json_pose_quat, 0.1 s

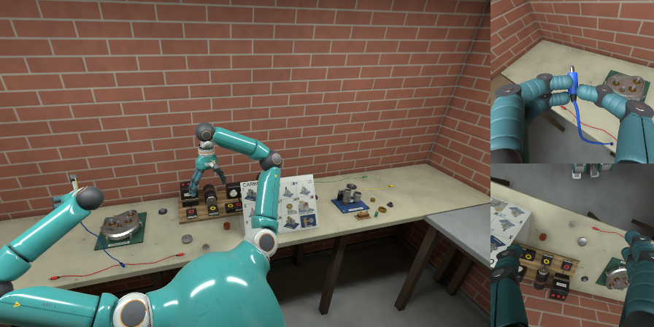R 331 -169 413, 0 0 -100, 0 100 0, 126, tips 0 -75 146, 12 74 147, -12 74 147. L 525 293 428, 87 26 -42, 19 -96 -22, 5, tips 0 14 130, 12 -7 130, -12 -10 132. Base. Camera -449 237 971, 71 -54 -46, -60 -80 1
{"right": {"position": [0.331, -0.169, 0.413], "rotation": [0.001, 0.000, -1.000, -0.001], "gripper": 0.126, "thumb": [0.000, -0.075, 0.146], "index": [0.012, 0.074, 0.147], "middle": [-0.012, 0.074, 0.147]}, "left": {"position": [0.525, 0.293, 0.428], "rotation": [0.144, -0.843, -0.022, -0.518], "gripper": 0.005, "thumb": [0.000, 0.014, 0.130], "index": [0.012, -0.007, 0.130], "middle": [-0.012, -0.010, 0.132]}, "base": [0.000, 0.000, 0.000]}

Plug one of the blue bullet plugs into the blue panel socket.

{"left": {"position": [0.498, 0.279, 0.471], "rotation": [0.104, -0.825, 0.031, -0.554], "gripper": 0.002, "thumb": [0.000, 0.011, 0.129], "middle": [-0.012, -0.006, 0.130]}}
